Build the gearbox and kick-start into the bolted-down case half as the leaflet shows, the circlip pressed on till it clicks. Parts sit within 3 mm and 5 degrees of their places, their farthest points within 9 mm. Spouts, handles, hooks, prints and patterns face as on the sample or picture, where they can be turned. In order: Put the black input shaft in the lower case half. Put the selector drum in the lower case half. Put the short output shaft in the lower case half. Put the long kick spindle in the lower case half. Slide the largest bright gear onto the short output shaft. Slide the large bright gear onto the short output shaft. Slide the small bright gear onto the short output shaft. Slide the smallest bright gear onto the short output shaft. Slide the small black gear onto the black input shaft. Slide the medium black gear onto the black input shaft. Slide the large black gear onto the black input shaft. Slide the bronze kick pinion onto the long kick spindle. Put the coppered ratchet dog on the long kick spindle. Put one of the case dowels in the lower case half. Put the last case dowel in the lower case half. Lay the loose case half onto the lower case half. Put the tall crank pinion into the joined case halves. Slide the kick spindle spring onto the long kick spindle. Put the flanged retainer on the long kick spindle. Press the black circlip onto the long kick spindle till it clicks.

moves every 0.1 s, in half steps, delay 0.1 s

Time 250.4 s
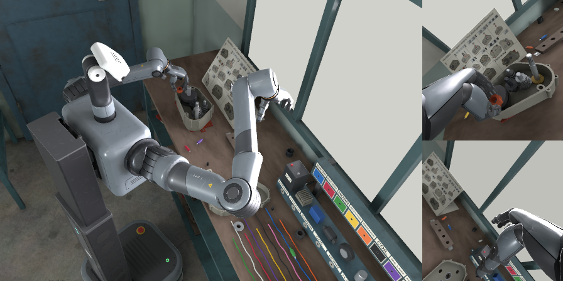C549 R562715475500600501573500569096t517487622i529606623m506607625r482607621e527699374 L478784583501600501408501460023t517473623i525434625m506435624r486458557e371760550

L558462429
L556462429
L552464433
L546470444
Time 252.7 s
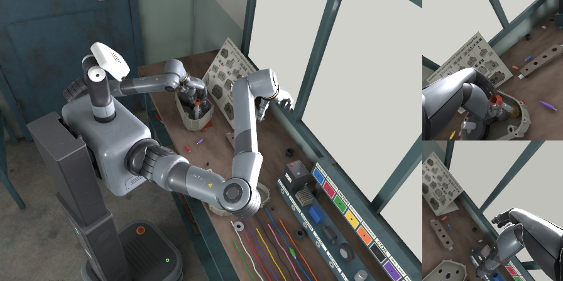C549 R562715475500600501573500569096t517487622i529606623m506607625r482607621e527699374 L497781560501600501408501460023t517473623i525434625m506435624r486458557e389764551

L500534500498500502500
L500548500
L500556502498500504500
L500560500
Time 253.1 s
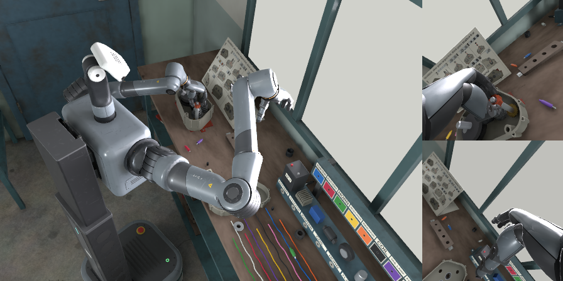C549 R562715475500600501573500569096t517487622i529606623m506607625r482607621e527699374 L497789560499600500408499460023t517473623i525434625m506435624r486458557e388767549

L500556500498500502500
L500550500
L500538500500500502500
L500528500
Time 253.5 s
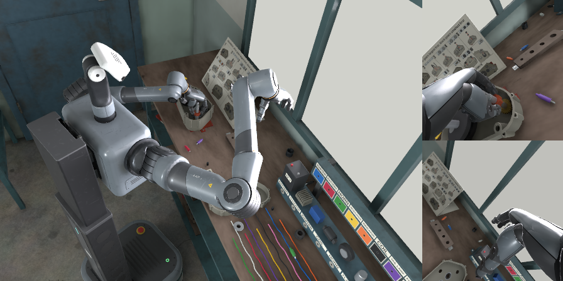C549 R562715475500600501573500569096t517487622i529606623m506607625r482607621e527699374 L497801560497600499408497460023t517473623i525434625m506435624r486458557e387769547

L500518500
L500508500
hold
hold
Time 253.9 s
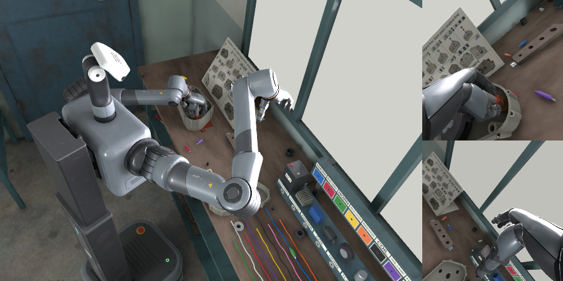C549 R562715475500600501573500569096t517487622i529606623m506607625r482607621e527699374 L497804561496600499408496460023t517473623i525434625m506435624r486458557e387770546

hold
hold
L500500500t501494499i500504499m500503499
L500500500498500502500t501500500i500501500m500501500
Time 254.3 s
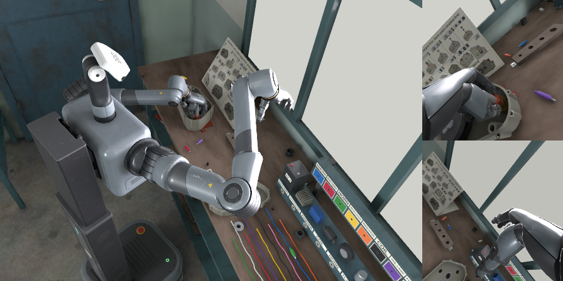C549 R562715475500600501573500569096t517487622i529606623m506607625r482607621e527699374 L497804561496600499408496460023t517474623i525434625m506435624r486458557e387770546

Lt500501500i500499500m500499500
L500498500500500500500t500501500i500498500m500498500
Lt500501500i500497500m500497500
Lt500502500i500496500m500496500
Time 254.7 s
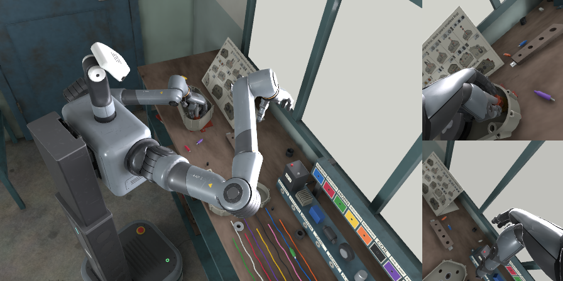C549 R562715475500600501573500569096t517487622i529606623m506607625r482607621e527699374 L497804560496600499408496460027t517476624i525432625m506433624r486458557e387770546

Li500497500r500501505
Lr500502506
Lm500499500r500502507
Lr500501505
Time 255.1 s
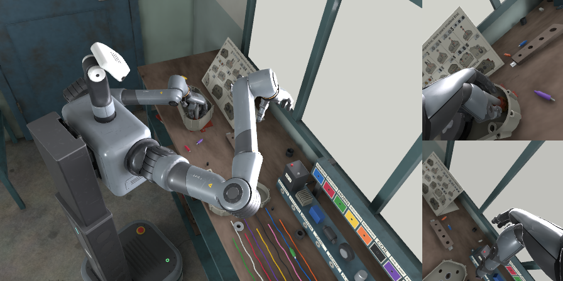C549 R562715475500600501573500569096t517487622i529606623m506607625r482607621e527699374 L497804560496600499408496460031t517477624i526429625m506430625r487460562e387770546

Lr500500504
Re509514505
Re517532510
Re524548519 Lr500500501
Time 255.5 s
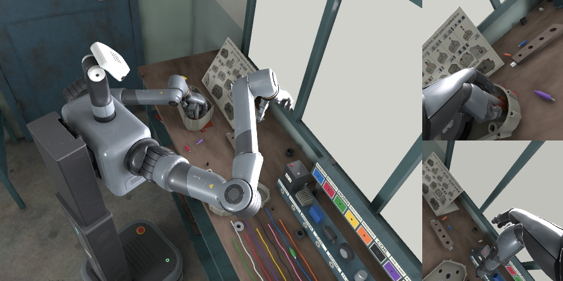C549 R562715475500600501573499569096t517487622i529606623m506607625r482607621e529702375 L497804561496600499408496460032t517477624i526429625m506429625r487460566e387770546

Re529562527
R500500500e530568533 L500500500
R500498500e526564535
Re523566544 Le500502500
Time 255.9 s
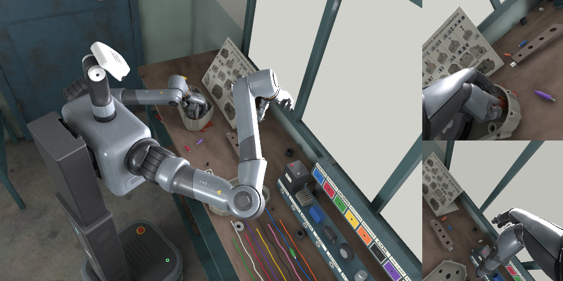C549 R562715475500600501573499569096t517487622i529606623m506607625r482607621e535716381 L497804561496600499408496460032t517477624i526429625m506429625r487460567e387770546

Re523570554
Re519566558
Re511544541 Le498496504
hold
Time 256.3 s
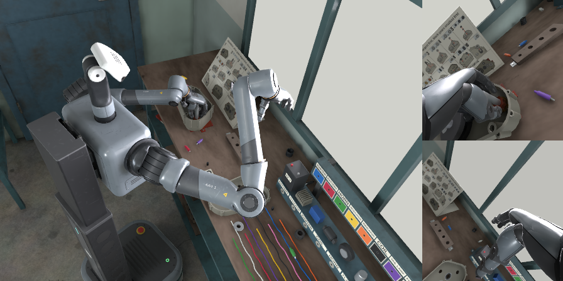C549 R562715475500600501572500569096t517487622i529606623m506607625r482607621e538730392 L497804561496600499408496460032t517477624i526429625m506429625r487460567e387770547

hold
hold
hold
hold
Rm500497500
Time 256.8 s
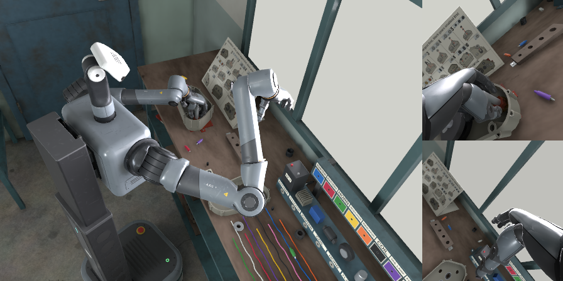C549 R562715475500600501572500569096t517487622i529606623m506607625r482607621e538730392 L497804560496600499408496460032t517477624i526429625m506429625r487460567e387769547

Rm500480498r501487501
Rm500453484r503461495
Ri500499500m500443461r505439469
Rm500458455r504447452
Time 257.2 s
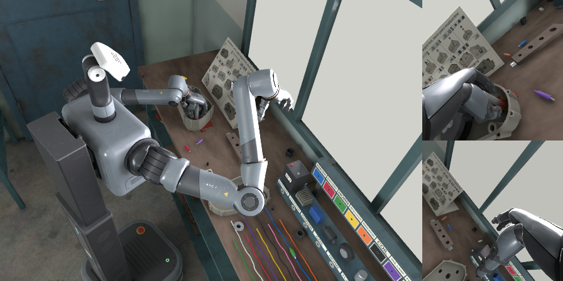C549 R562715475500600500572500569086t517487622i529606624m506574617r484581620e538729392 L497804560496600499408496460032t517477624i526429625m506429625r487460567e387769547

Rm500482466r502472452
hold
Rm500499495r500500490
Rt500501500i500497501r500500497
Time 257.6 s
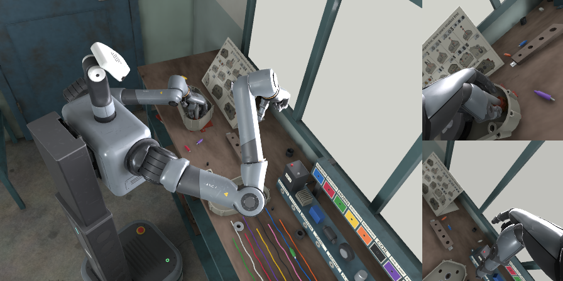C549 R562715475500600500572500569071t517487622i529605624m506544576r487540569e538729392 L497804560496600499408496460032t517477624i526429625m506429625r487460567e387769547

R505514491t500506502i499488502e494506483 L500484500
R510534483502498498500t500512502i498484499e483510458 L500462500
R516558470504494498500t500514501i499486497e468528439 L500434498
R521578457504492498500t500510500i499489491e458554439 L500410498
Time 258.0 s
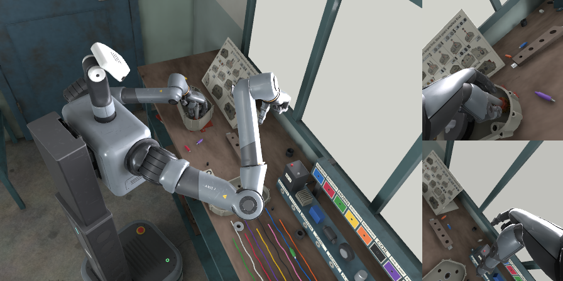C549 R564720473501600501572498570056t517495624i528591624m506544575r487540567e535733384 L497799561496600499408496460032t517477624i526429625m506429625r487460567e388767549

R525588453504494498500t500508495i499489486e454572449 L493406505
R527592454503494496500t500510488i499489488 L484406516500498500500
R527592456502492496500t500512485i499490493 L464432537500496500500
R525592455502492498500t500511488i499490498 L440470558500494498500
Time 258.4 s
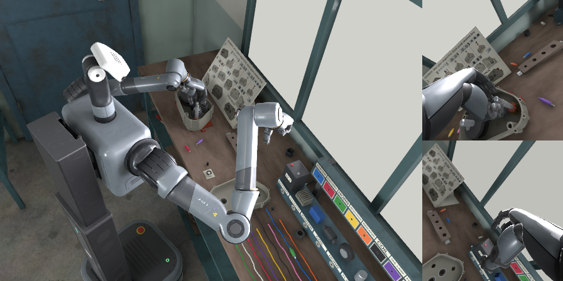C549 R570740463503600505568495573035t517509617i527577610m506544575r487540567e523748374 L495778563496600499409496460032t517477624i526429625m506429625r487460567e388761553

R525592455502494498500t500510493i499494499 L426494569500492498500
R525590453503494496500t500510497i499494499 L422502572502492498500
R527590454503492496500t500505499i500496499 L424504570502494498500
R529594454504492498500i500497500 L424504572502492500500
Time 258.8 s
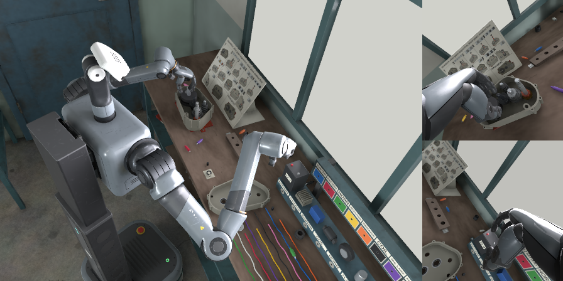C549 R575760452505600507563491577018t517521607i526568609m506544575r487540567e509760367 L479777578498600499411498455032t517477624i526429625m506429625r487460567e372759551

R525594459502494498500t500501500 L426502571502492500500
R520598465502496498500t500502500 L426504571502492498500
R512602480t500504500 L424504572502492498500
R503604494t500501500i500498500m500500499r500500499 L428504567500492500500
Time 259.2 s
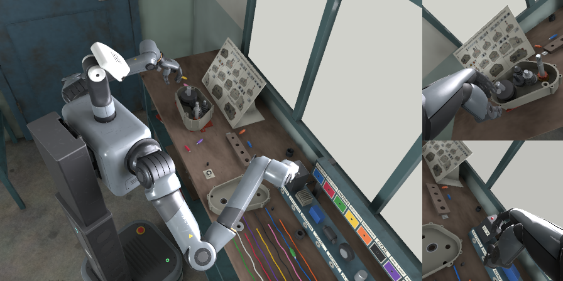C549 R581782444506599510560489579015t517524607i526566609m506544575r487540567e499767365 L462778594500600500414500449032t517477624i526429625m506429625r487460567e360756548

R500604498i500499500 L438504558500494500500
R500606500t500501500 L451502548502496500500
R500594500t501504499i500497499m500500499r500500499 L466500532502496500500
R500574500t500502500i500501500m500500501r500500501 L480500519
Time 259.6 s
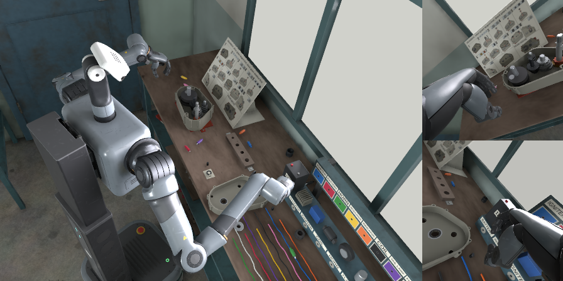C549 R581805444506599509559489580013t517525608i526565609m506544575r487540566e493772367 L449778606500600501416501446032t517477624i526429625m506429625r487460567e355754546

R500552500m500500501r500500501 L489502509500498500500
R500532500
R500516500
R500506500 L500498500
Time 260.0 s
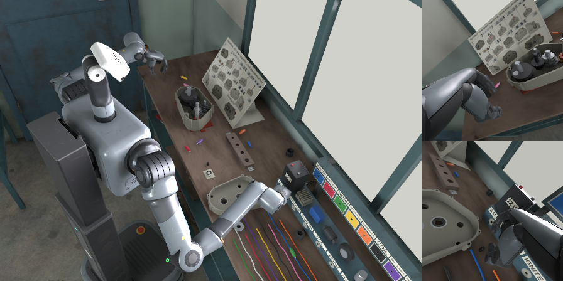C549 R581816444506599509560489580011t517527607i526566609m506544575r487540567e492774368 L447778607501600501417501445032t517477624i526429625m506429625r487460567e354754546

hold
hold
R500500500
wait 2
R500524496500498500500
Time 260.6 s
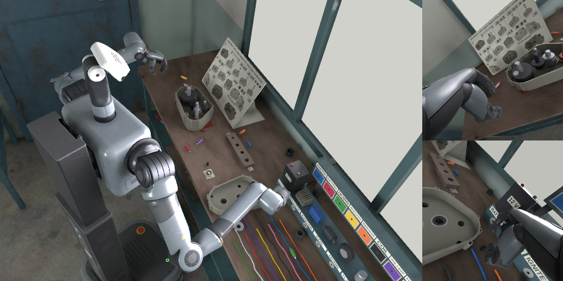C549 R581816444506599509560489580011t517527607i526566609m506544575r487540567e492774368 L447778607501600501417501445032t517477624i526429625m506429625r487460567e354754546

R501548492
R501544494
R500528498
R500518500
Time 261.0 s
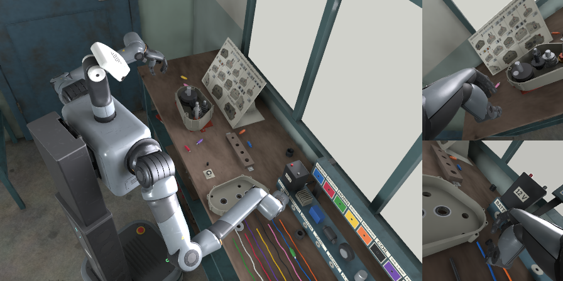C549 R581825443506599509559489580011t517527607i526566609m506544575r487540567e491775369 L447778607501600501417501445032t517477624i526429625m506429625r487460567e354754546

R500514500
hold
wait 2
Rt500505500i500495500
hold
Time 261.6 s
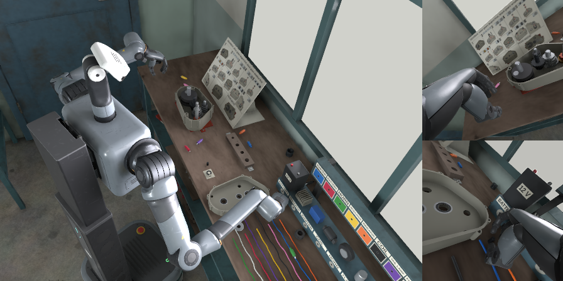C549 R581826443506599509559489580011t517527607i526566609m506544575r487540567e490775369 L447778607501600501417501445032t517477624i526429625m506429625r487460567e354754546

hold
Ri500495500
Ri500495500
Rt500501500i500495500
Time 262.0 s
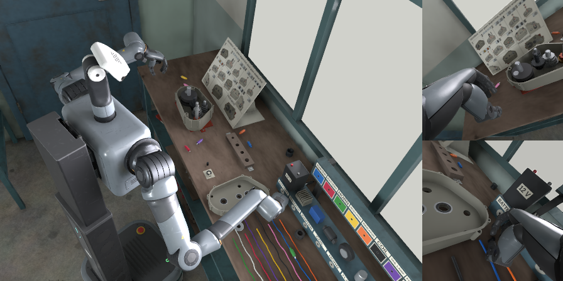C549 R581826443506599509559489580003t517532608i525559609m506544575r487540567e490775369 L447778607501600501417501445032t517477624i526429625m506429625r487460567e354754546

Rt500502500i500495500
Rt500504500i500495500
Rt500499500i500499500
Rt501503498i500498498m500500499r500500499
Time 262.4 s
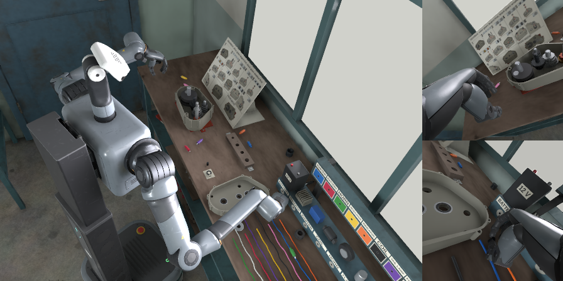C549 R581826443506599509559489580000t517533608i525555610m506544575r487540567e490775369 L447778607501600501417501445032t517477624i526429625m506429625r487460567e354754546

Rt501506497i500495496m500500497r500500497
Rt501509496i499493495
Rt501507497m500500497r500500497
Rt501508497i499492496m500500497r500500497
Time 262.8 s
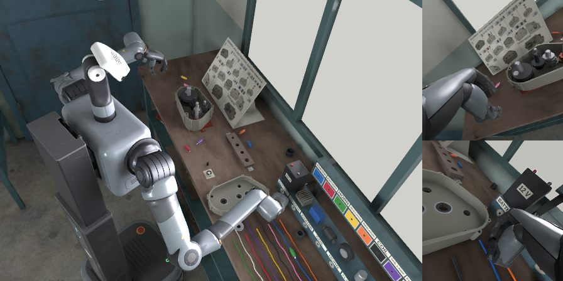C549 R581826443506599509559489580000t517534607i525554608m506544573r487540564e490775369 L447778607501600501417501445032t517477624i526429625m506429625r487460567e354754546

Rm500500497r500500497
Rm500500497r500500497
Rt502506498i500495497m500500497r500500497
R498488500t502503499i500497498m500500497
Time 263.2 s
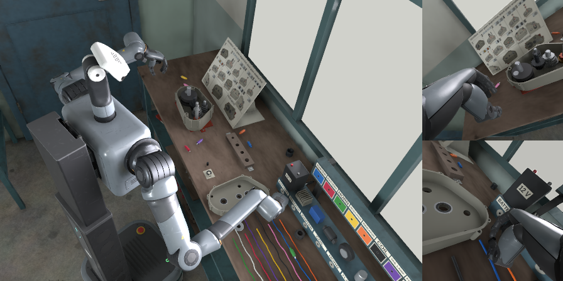C549 R581826443506599509559489580000t516534607i525554609m506544569r487540561e490775369 L447778607501600501417501445032t517477624i526429625m506429625r487460567e354754546

R496466502500498500500m500500497r500501498
R486448516500492500500m500500497
R467436540500484500500i500496498m500501498r500501499
R451442560500478500500
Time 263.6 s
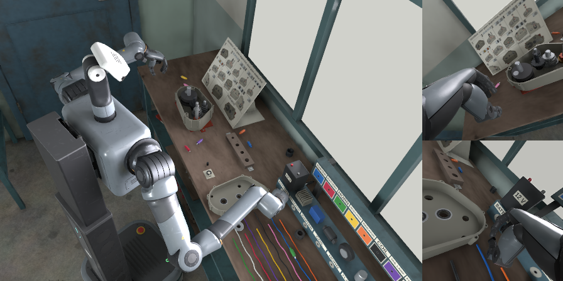C549 R578818445506599510555489583000t517534607i525554609m506544565r487541559e492773367 L447778607501600501417501445032t517477624i526429625m506429625r487460567e354754546

R440460574500472500500t501504499r500501499
R435472580500470500500t501505498i500495497m500500499e518504516
R433476583500468502500r500501499e519508522
R433478583500468502500t501506498r500501499e525504525 L500500500
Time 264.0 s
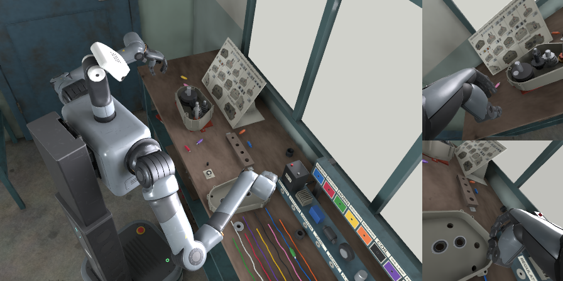C549 R565809462504599510537489592000t517534607i525554609m506545564r487542558e496773370 L447778607501600501417501445032t517477624i526429625m506429625r487460567e354754546

R433478583502468500500i499494497
R433478581502470500500t501507497i499493496
R433476581500470502500t502507497
R433476581500468502500
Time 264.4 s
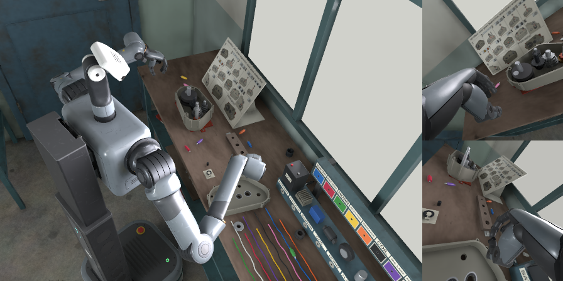C549 R550804480502599511514489598000t517534607i525554609m506545564r486543557e503774377 L447778607501600501417501445032t517477624i526429625m506429625r487460567e354754546

R433478583502468500500t502508496i499492495
R433478583502468500500
R433476583500470500500e532508569
R435476580500470502500e529508575
